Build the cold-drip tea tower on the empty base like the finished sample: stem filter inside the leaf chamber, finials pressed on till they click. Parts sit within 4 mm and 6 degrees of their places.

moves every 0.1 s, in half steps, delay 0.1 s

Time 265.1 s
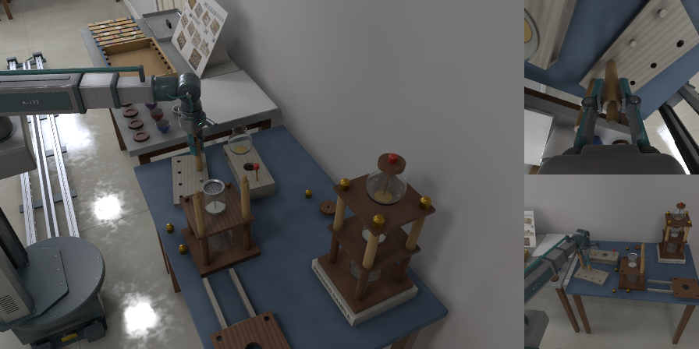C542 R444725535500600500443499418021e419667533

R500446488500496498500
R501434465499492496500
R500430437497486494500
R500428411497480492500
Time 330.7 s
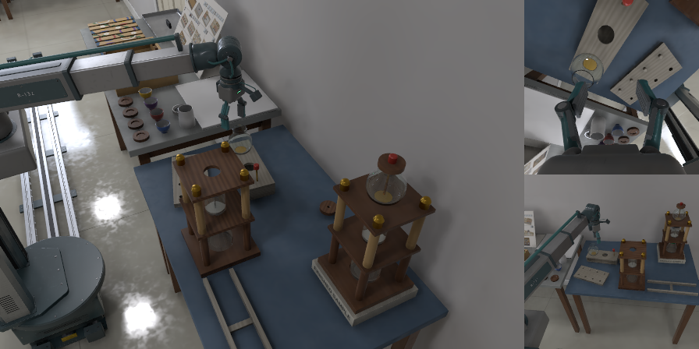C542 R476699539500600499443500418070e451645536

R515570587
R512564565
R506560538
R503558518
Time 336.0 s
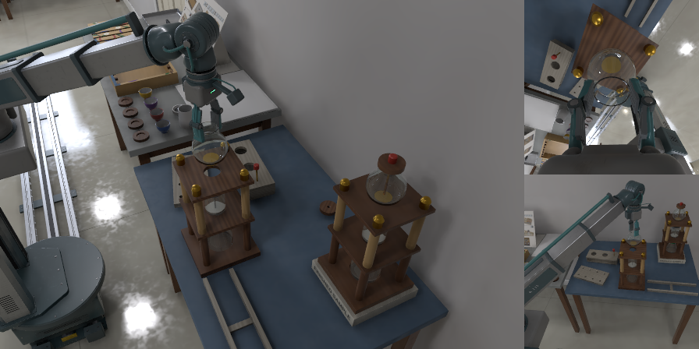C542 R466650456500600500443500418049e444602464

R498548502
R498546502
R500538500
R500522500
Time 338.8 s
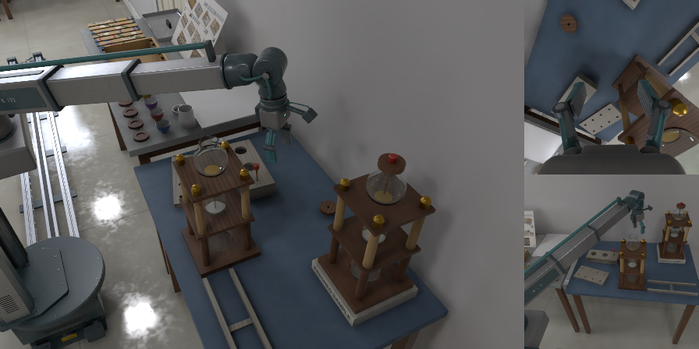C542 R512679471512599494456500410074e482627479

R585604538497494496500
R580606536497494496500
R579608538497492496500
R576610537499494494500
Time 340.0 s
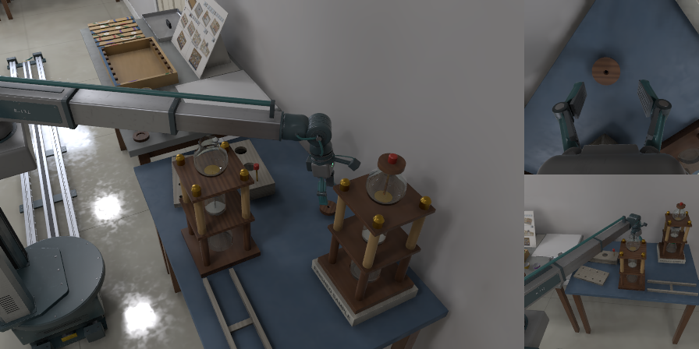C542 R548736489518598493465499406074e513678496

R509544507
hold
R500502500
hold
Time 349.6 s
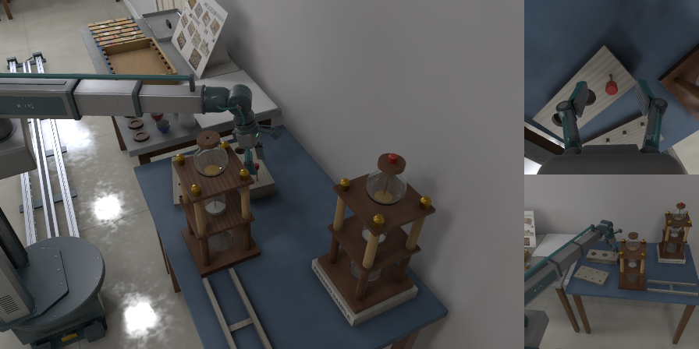C542 R493723512519598493466500406068e457667516

hold
R500500498500500500460
R500500498500500500460
R500500500500500500460
R500500500500500500460
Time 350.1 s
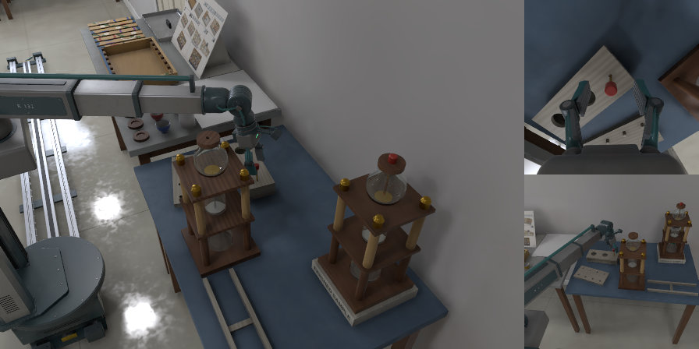C542 R493723511519598493466500406051e457667516

R500500500500500500462
hold
hold
hold
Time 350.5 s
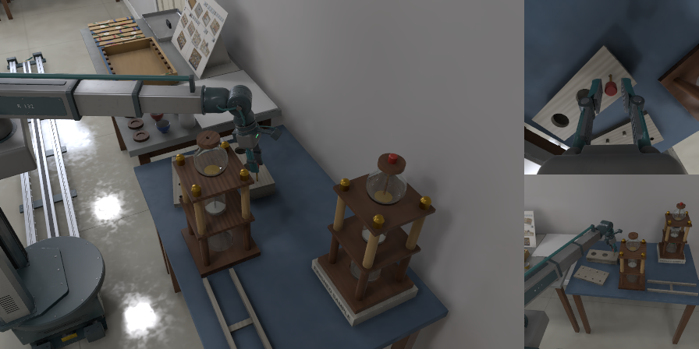C542 R493723511519598493466500406020e457667516

hold
hold
R500496500
R500472500500500500495
R500444500
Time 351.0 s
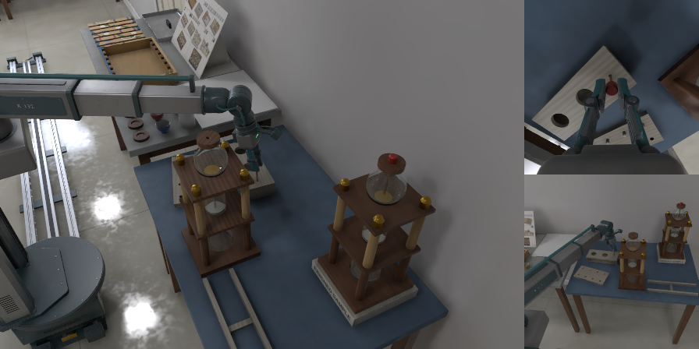C542 R493722511519598493466500406017e457666516

R497410496
R495388491
R492374475
R488372461
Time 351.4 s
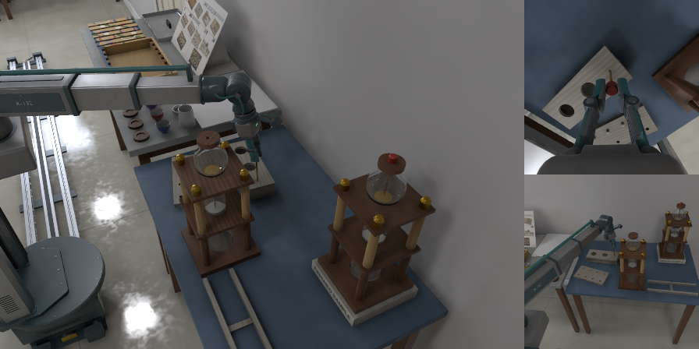C542 R493710511519598493466500406017e457656516

R484374450
R482376446
R479378445500500502500
R479378445
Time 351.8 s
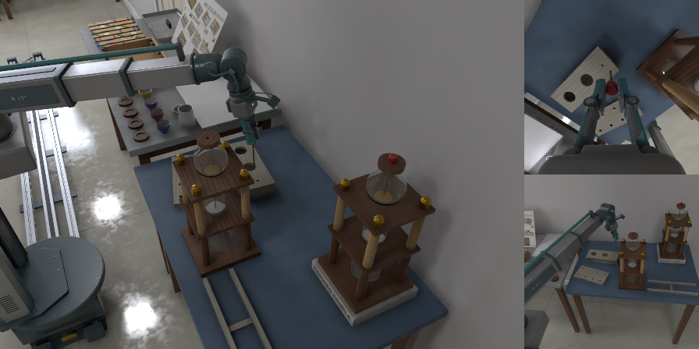C542 R490686502519598493466500406017e454632507

R479378443
R479376443
R479376443
R477378441
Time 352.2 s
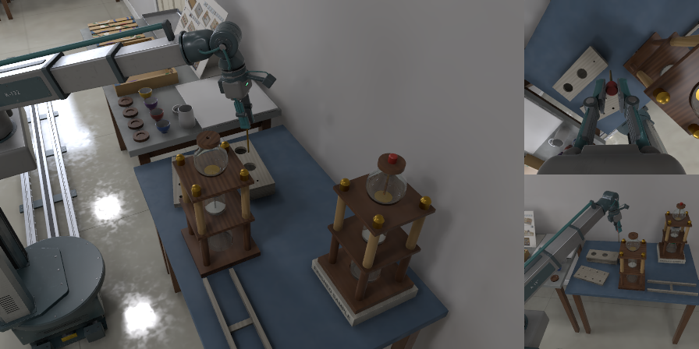C542 R486665493519598493466500406017e452614498

R475380441
R472382438
R468386434500500502500
R463390429
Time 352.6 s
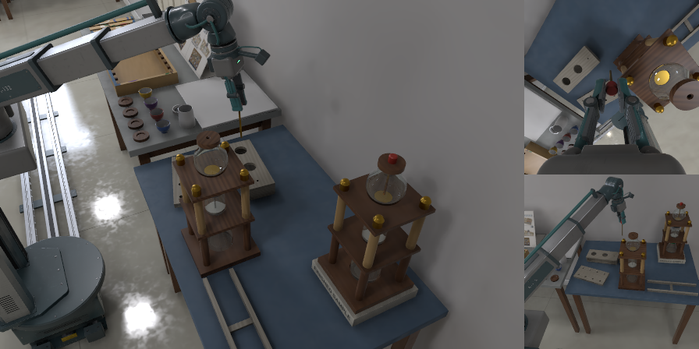C542 R482644482519598493466500406017e448596489

R456398422
R451406417
R444424413
R442444414
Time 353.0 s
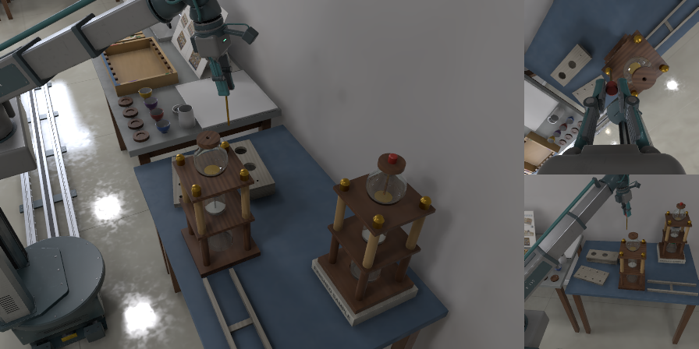C542 R475627469518598494466500406017e442581477

R450476427
R462502447500502502500
R479512471
hold
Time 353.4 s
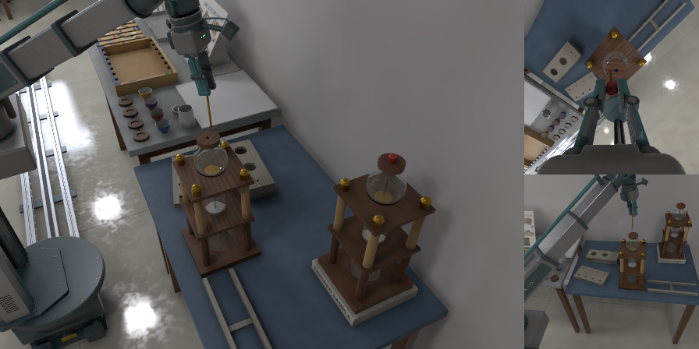C542 R466623457518598494466500406017e435579468

R497504496
hold
hold
hold
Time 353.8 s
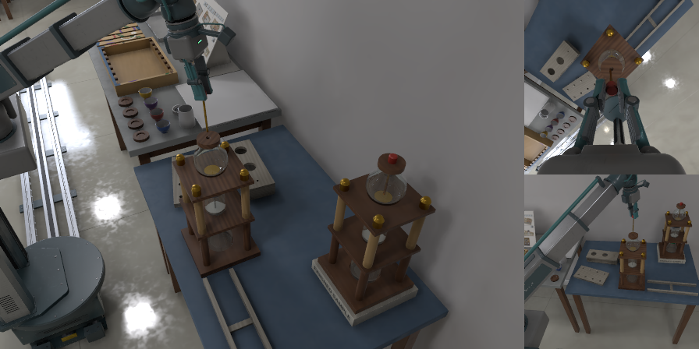C542 R466623456517598494465500406017e435579467

R502510502496500501500
R503520504494500501500
R503530504
R502536502
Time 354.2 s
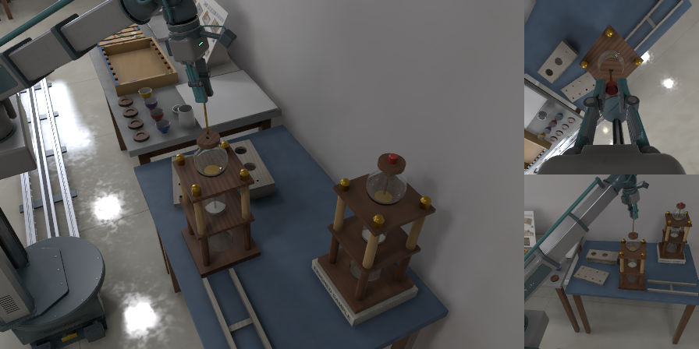C542 R466625457517598492466498406017e436581468

R500550500
R500564498
R500576500
R500582500
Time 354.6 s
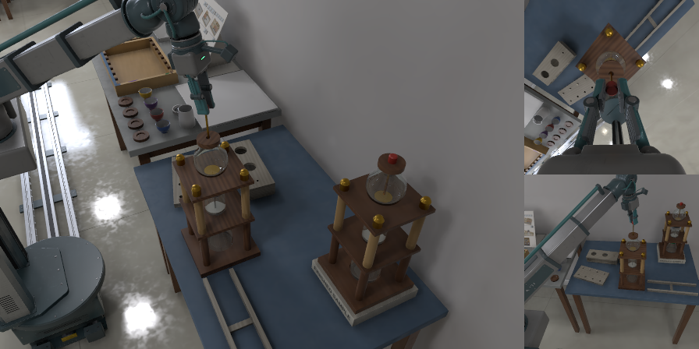C542 R466636457517598491465497406017e435591469

R500578500
R500572500
R500554500
R500538500
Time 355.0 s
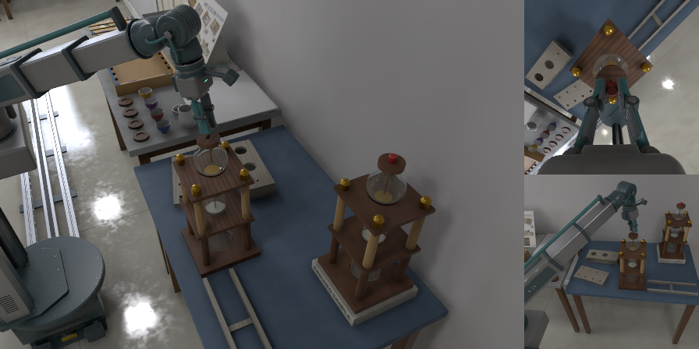C542 R466648457517598491465497406017e435602469

hold
R500508500
hold
hold
R500500500500500500533
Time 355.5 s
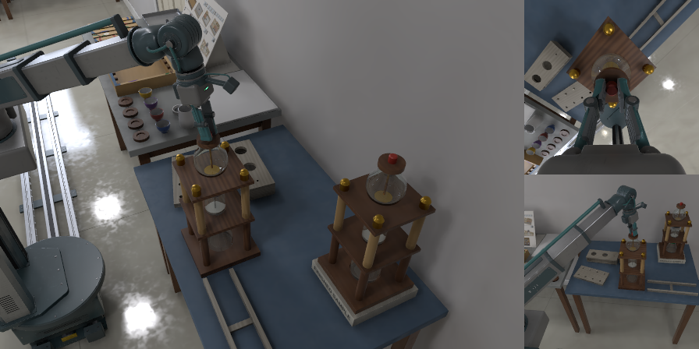C542 R466651457517598491465497406017e435604470

hold
hold
hold
hold
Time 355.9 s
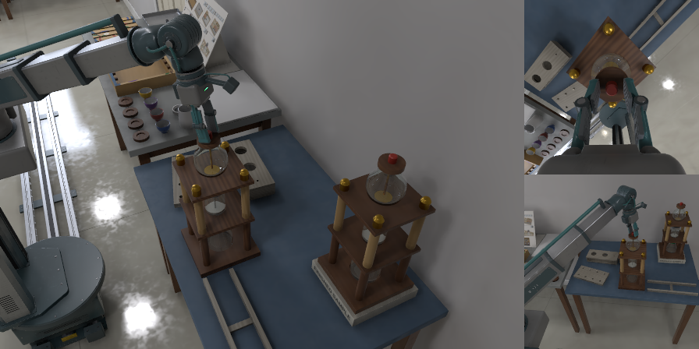C542 R466651457517598491465497406048e435604470

hold
R498484500
R498454502
R487428506
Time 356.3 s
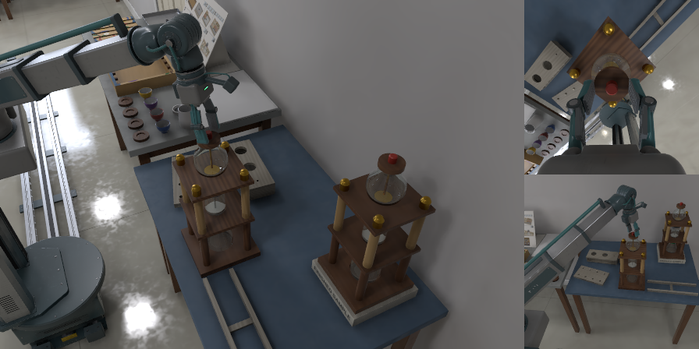C542 R466650457517598491465497406050e435604470

R471418510
R444426519
R421442528
R408458532
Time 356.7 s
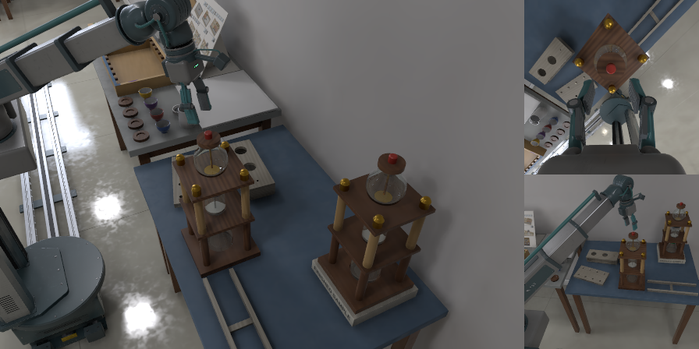C542 R459636460517598491465497406050e428591472

R408470532
R429482525
R460492514
hold
